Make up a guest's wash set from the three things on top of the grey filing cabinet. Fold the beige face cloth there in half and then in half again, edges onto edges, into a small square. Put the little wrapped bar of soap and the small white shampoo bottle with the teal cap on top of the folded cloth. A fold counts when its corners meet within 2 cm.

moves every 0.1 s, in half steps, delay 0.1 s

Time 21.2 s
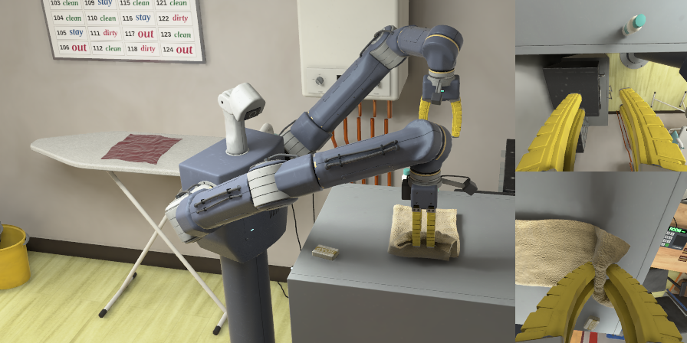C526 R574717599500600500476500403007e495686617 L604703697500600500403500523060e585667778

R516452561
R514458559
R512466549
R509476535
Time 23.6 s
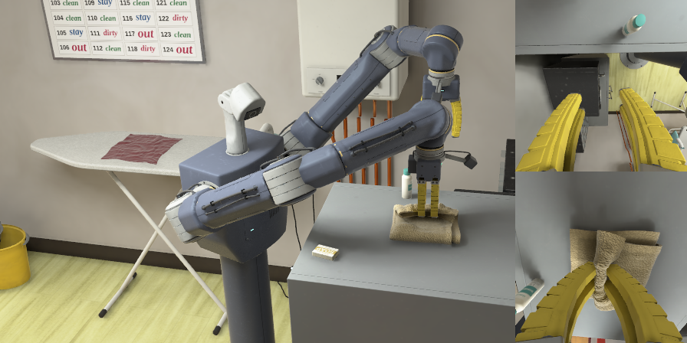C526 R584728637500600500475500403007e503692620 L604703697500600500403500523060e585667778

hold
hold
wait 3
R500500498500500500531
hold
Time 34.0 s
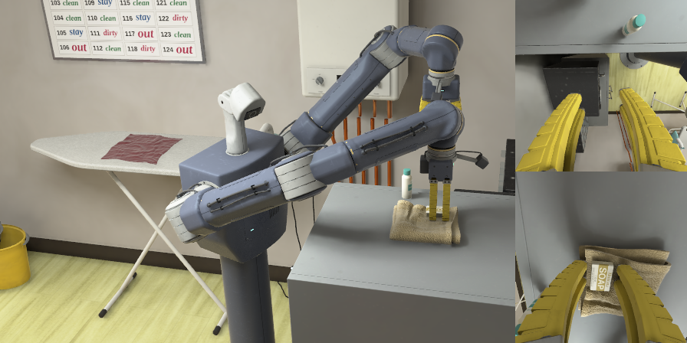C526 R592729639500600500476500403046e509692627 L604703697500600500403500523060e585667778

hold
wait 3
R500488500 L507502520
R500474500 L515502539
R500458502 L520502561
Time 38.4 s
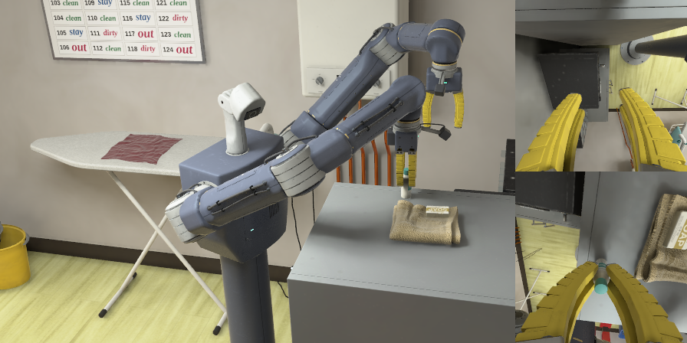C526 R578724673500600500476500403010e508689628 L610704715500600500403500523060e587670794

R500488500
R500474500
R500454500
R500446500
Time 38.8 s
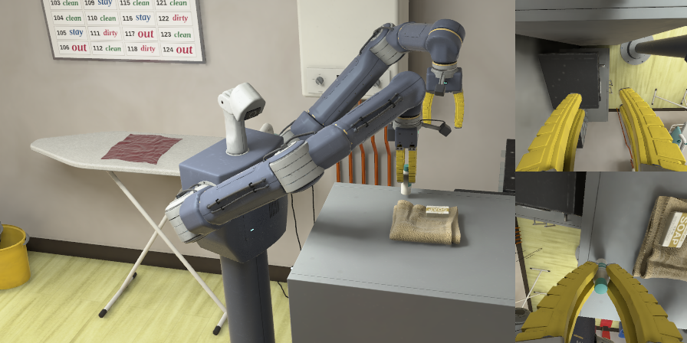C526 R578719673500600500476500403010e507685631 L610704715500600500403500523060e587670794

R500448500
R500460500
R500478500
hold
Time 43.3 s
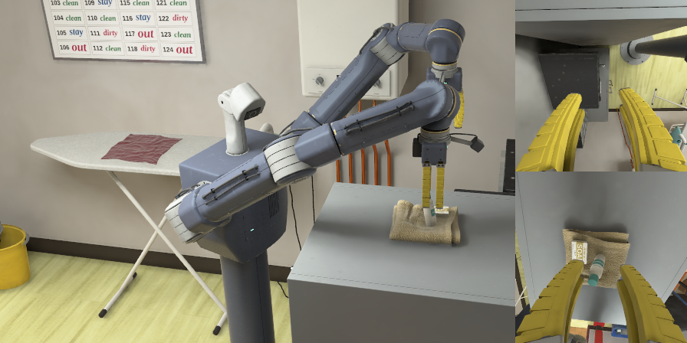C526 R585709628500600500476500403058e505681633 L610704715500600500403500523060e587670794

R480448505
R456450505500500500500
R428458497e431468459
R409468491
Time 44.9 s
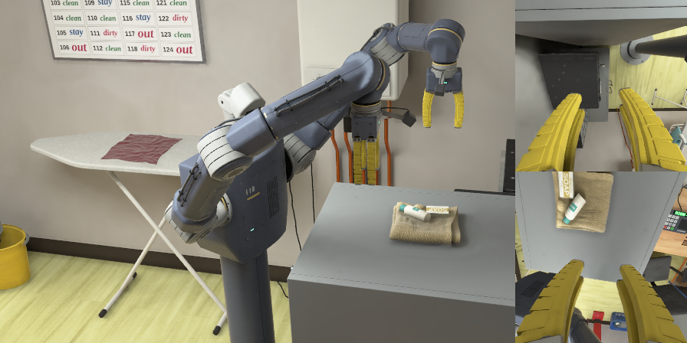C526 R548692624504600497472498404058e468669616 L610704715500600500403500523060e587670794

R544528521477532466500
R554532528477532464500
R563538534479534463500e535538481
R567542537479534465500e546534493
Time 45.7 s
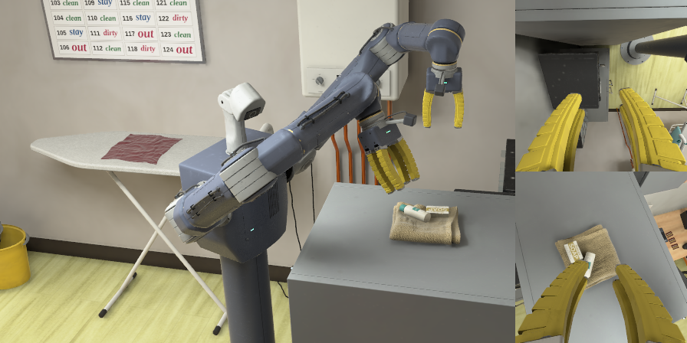C526 R572709637539580454428496431043e482681612 L610704715500600500403500523060e587670794

R527538514486520477500
R517528509495510490500
R508514503
R502504502500500500500
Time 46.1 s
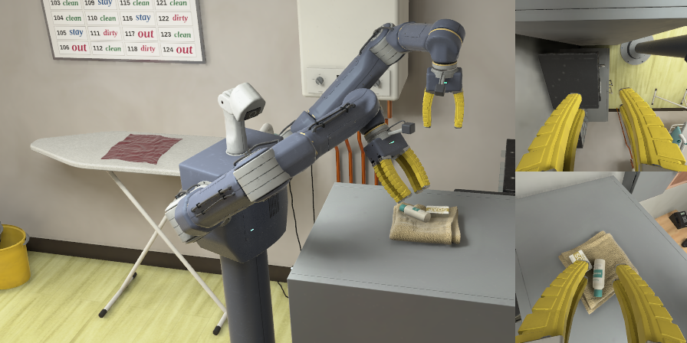C526 R576715639542572445421500439043e488683614 L610704715500600500403500523060e587670794

hold
hold
R500514500500500500492
R500528500500498500500
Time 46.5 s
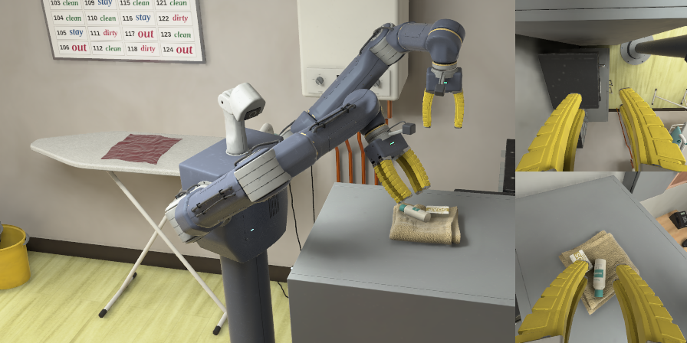C526 R576717640543572445421500439043e488683614 L610704715500600500403500523060e587670794

R500540498
R500542498500498500500
R500532500
R500522500500498500500
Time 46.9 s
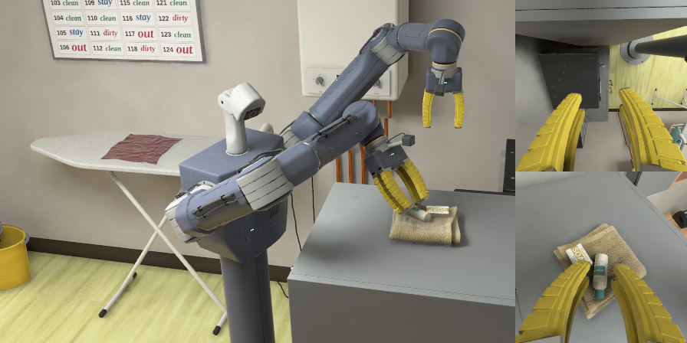C526 R576724639543572445422500438037e489688611 L610704715500600500403500523060e587670794

hold
hold
R500500500
R500500500500500500490
R500500500500500500490
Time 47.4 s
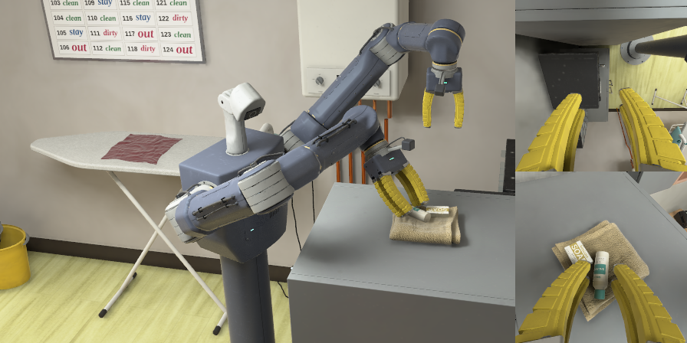C526 R576725639544572446422500437037e489688611 L610704715500600500403500523060e587670794

R500500500500500500490
hold
R500500500500500500490
R500500500500500500490
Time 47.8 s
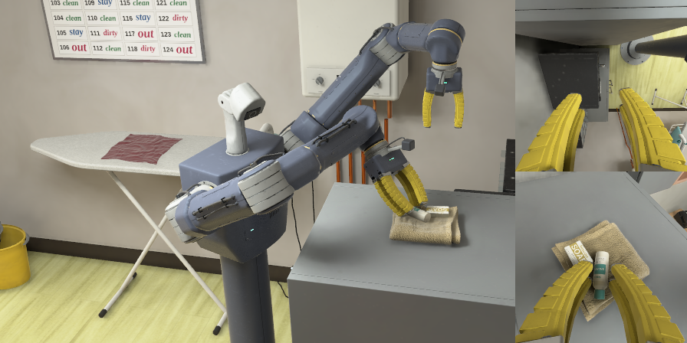C526 R576725639544572446422500437029e489688611 L610704715500600500403500523060e587670794

R500500500500500500490
R500500500500500500490
R500500500500500500490
hold
hold
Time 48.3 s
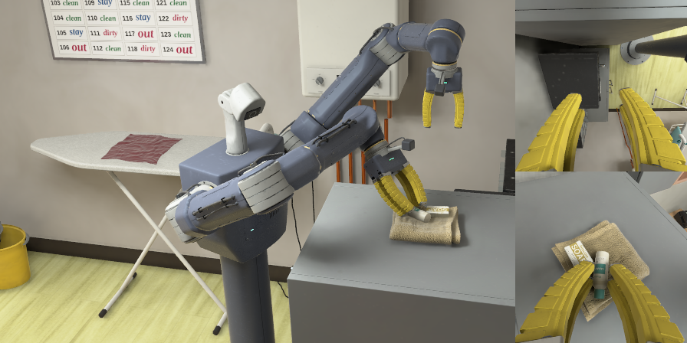C526 R576725639544572446422500437023e489688611 L610704715500600500403500523060e587670794

R500500500500500500492
hold
hold
R500490500
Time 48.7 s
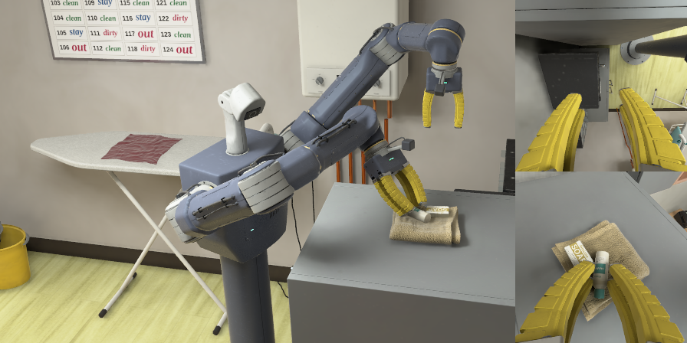C526 R576725639544572446422500437022e489688611 L610704715500600500403500523060e587670794

R500476500
R500456500
R500442500
R500442500
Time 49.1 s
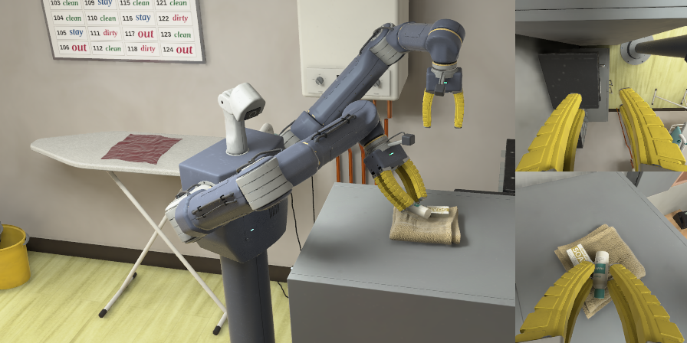C526 R576719639544572446422500437022e487684613 L610704715500600500403500523060e587670794

R500456500
R500476500
hold
hold
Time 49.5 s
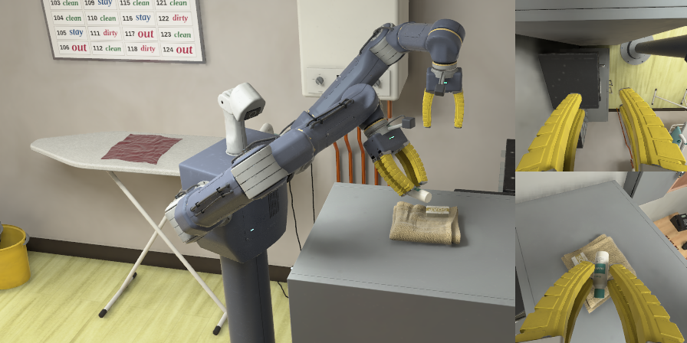C526 R576711639544572446422500437022e486681615 L610704715500600500403500523060e587670794

hold
R502500498504490504500
R506498498511480509500
R510496495515470513500
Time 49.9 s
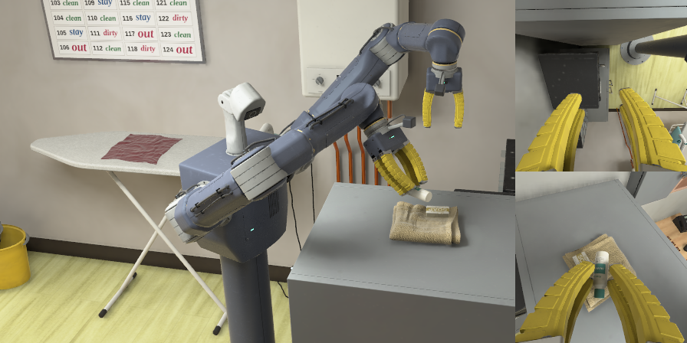C526 R576711639545575452427500432022e485683613 L610704715500600500403500523060e587670794

R512494495515462517500
R512496495518454523500
R514494495518452525500e509526485
R516496495516450527500
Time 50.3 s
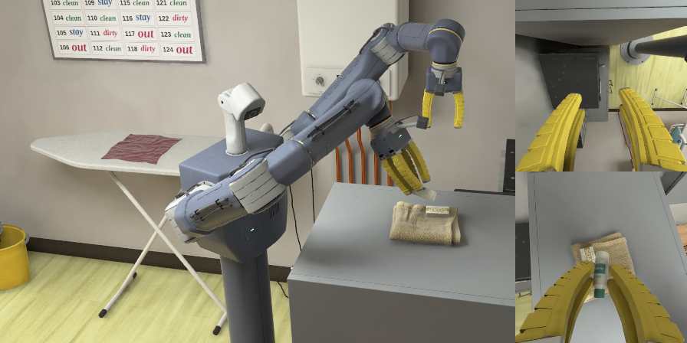C526 R579709638543587476452500412022e485688609 L610704715500600500403500523060e587670794

R514496497512450529500
R512496499508450529500
R512496501504450530500
R512498501502448530500
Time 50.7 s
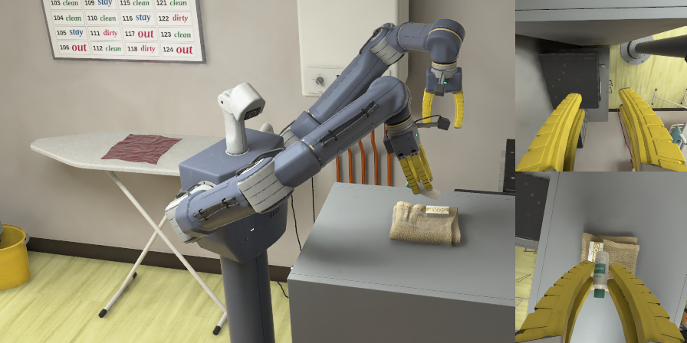C526 R582709638528596496488500401022e491686614 L610704715500600500403500523060e587670794

R510498499500450530500
R510500499496450530500
R510500499492450531500
R508500501488448531500
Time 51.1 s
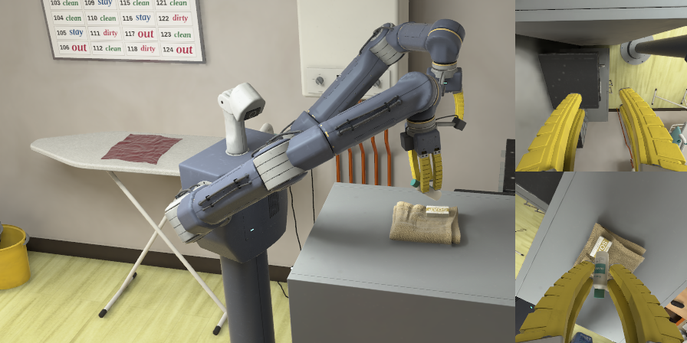C526 R584709638505600501525500403022e501681629 L610704715500600500403500523060e587670794

R506500502486448529500
R506502500484450527500
R504504500482448527500
R504504500480448528500
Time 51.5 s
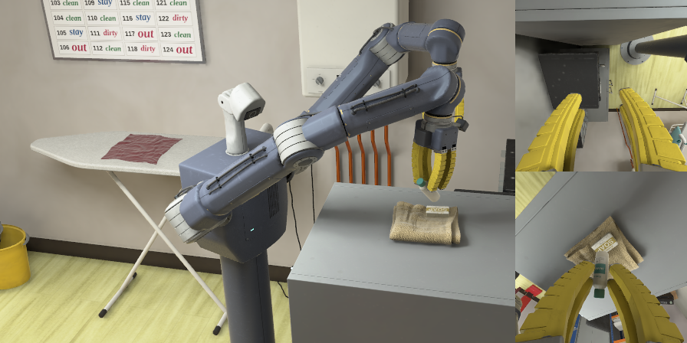C526 R585709638486598489559499419022e512678648 L610704715500600500403500523060e587670794

R504504498478448524500
R502504496476448522500
R502504494473450520500
R502506496471450516500
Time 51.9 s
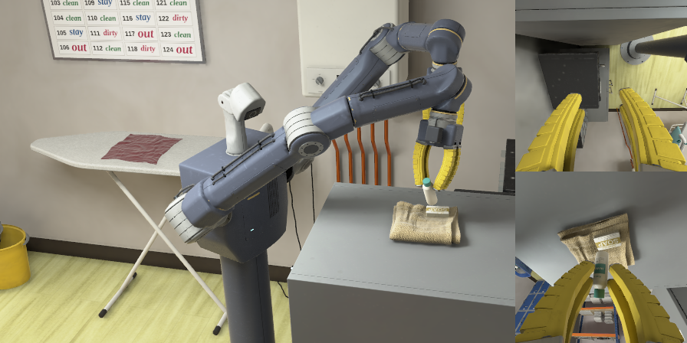C526 R586710637479591465585500447022e515677659 L610704715500600500403500523060e587670794

R502508496471450514500
R502506494471450510500e466474478
R501506492471450508500
R501506492472454506500
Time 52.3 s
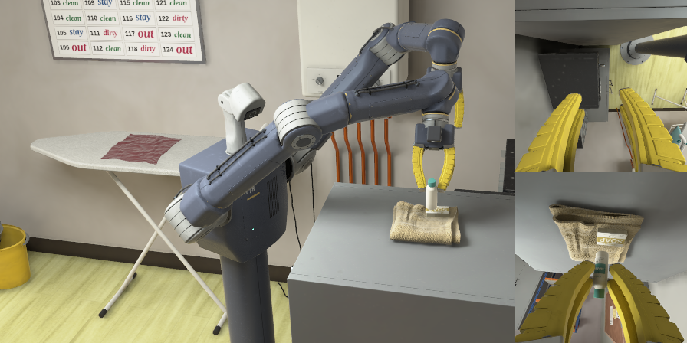C526 R586712636489578439598500483022e508671655 L610704715500600500403500523060e587670794

R502506494476458502500
R502504496482466499500
R502502494486474499500
R502502498492486501500
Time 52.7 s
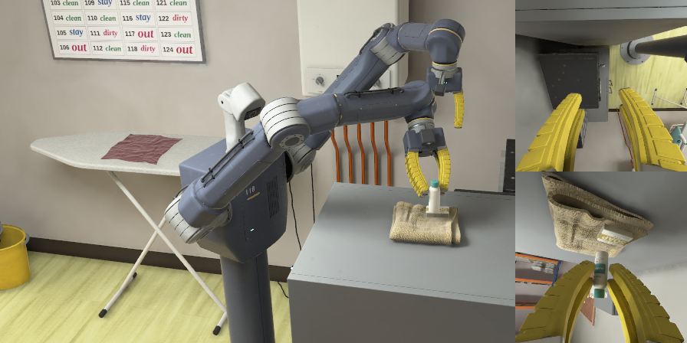C526 R587712634507568427600499509022e501668649 L610704715500600500403500523060e587670794

hold
R500500500
hold
hold
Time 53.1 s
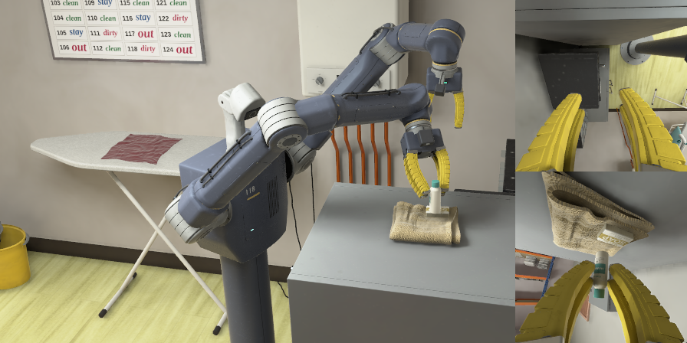C526 R587713634508567426599500511022e501667649 L610704715500600500403500523060e587670794

hold
R500510500
R500520502
R502524502
R502522504
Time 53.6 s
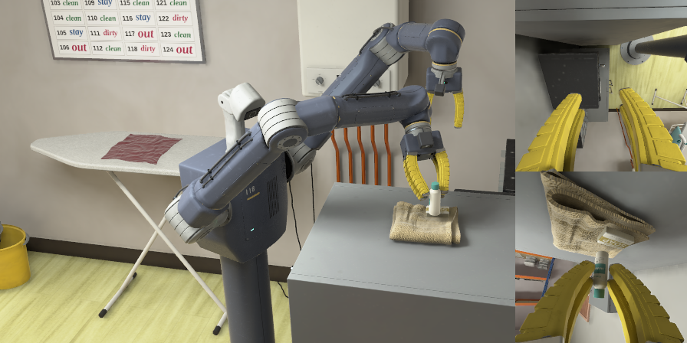C526 R587715635508567426599500511022e502669648 L610704715500600500403500523060e587670794

R500520506
R500516506
R502512504
R500508502
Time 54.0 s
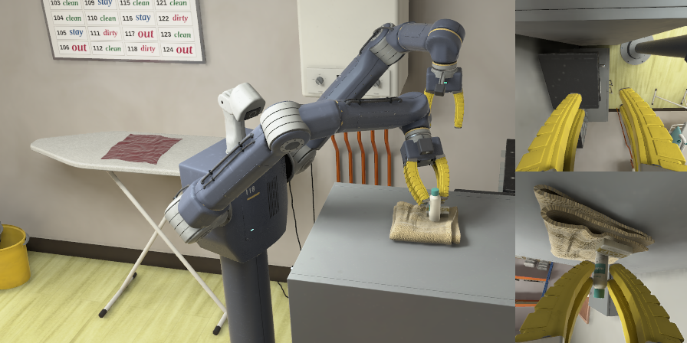C526 R587719636508567426599500511022e503670648 L610704715500600500403500523060e587670794

R500504502
R500502500500500500512
hold
hold
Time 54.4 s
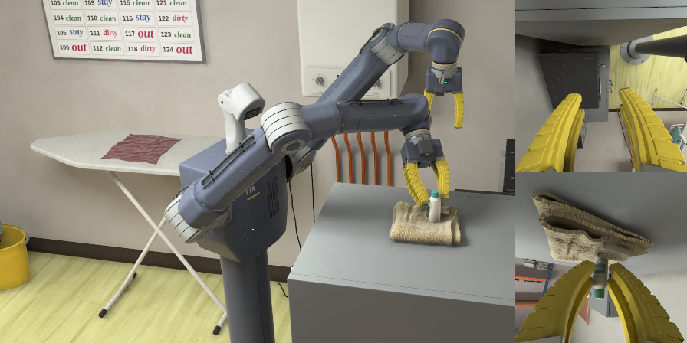C526 R587720636508567426599500511022e503670648 L610704715500600500403500523060e587670794

hold
hold
hold
hold
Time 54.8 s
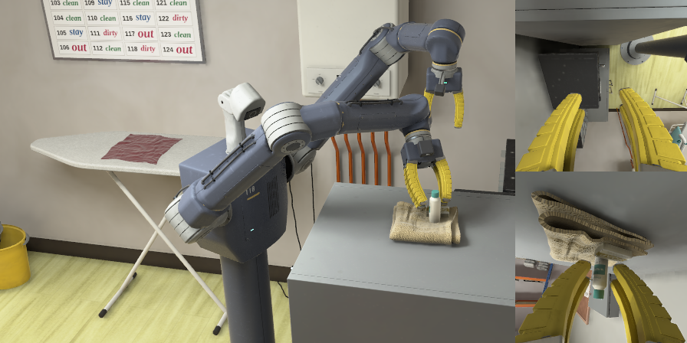C526 R587720636508567426599500511036e503670648 L610704715500600500403500523060e587670794

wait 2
R499492508500500500523
R497484516
R496472528
R495462534502500500500
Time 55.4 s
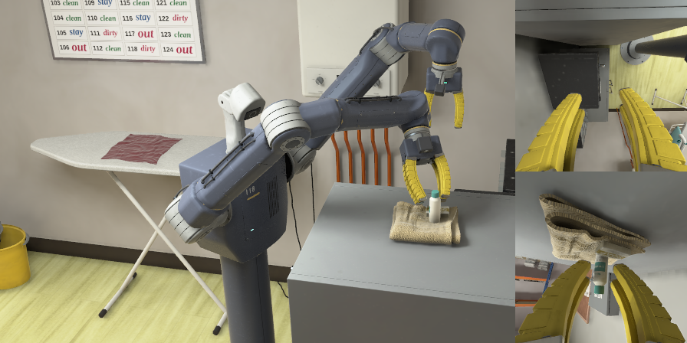C526 R587717639508567426599500511036e502668650 L610704715500600500403500523060e587670794

R485448539510500501500e483478519
R473440536518500503500e473476508
R460436525524500502500
R453438519526500502500
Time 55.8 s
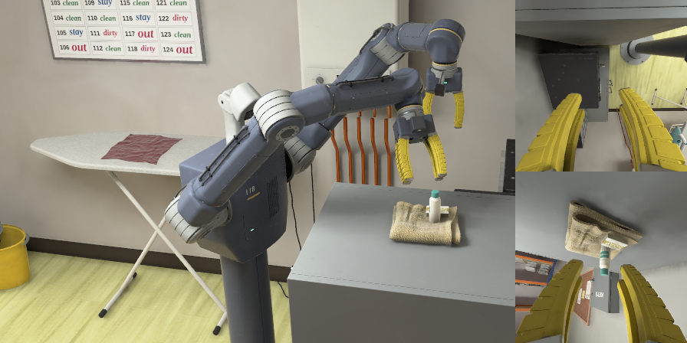C526 R581705646507576435599500511060e497663653 L610704715500600500403500523060e587670794

R455444513526500502500
R463454511526500504500
R472466506526500504500
R480476505524500502500
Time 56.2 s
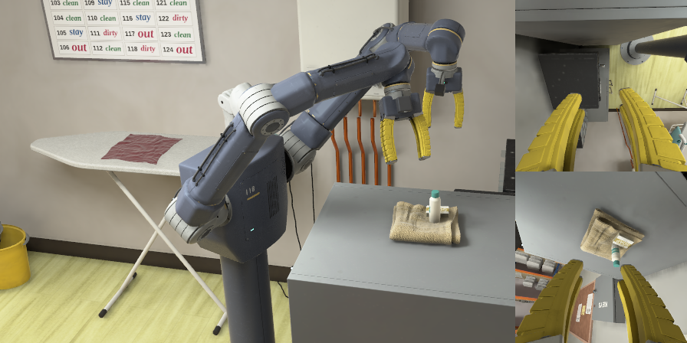C526 R573695649505587451599500511060e489659650 L610704715500600500403500523060e587670794

R488488503516500501500
hold
hold
R502500500
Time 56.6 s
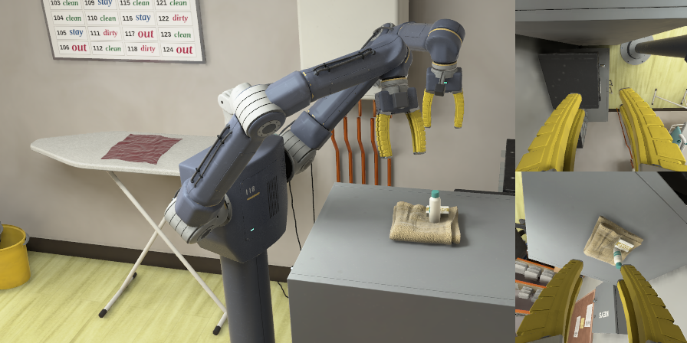C526 R571693649505590457599500511060e488659648 L610704715500600500403500523060e587670794

hold
hold
hold
hold
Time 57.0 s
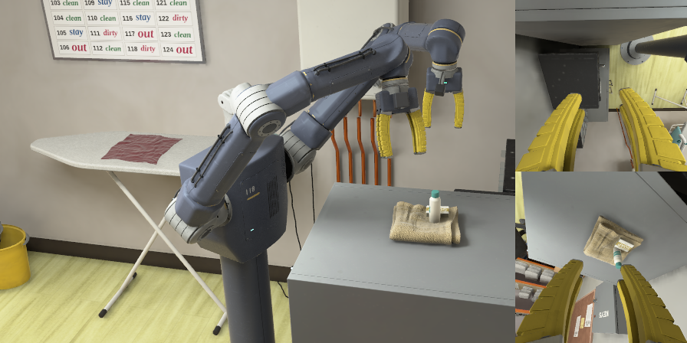C526 R571693649505590457599500511060e488659649 L610704715500600500403500523060e587670794

hold
hold
hold
hold
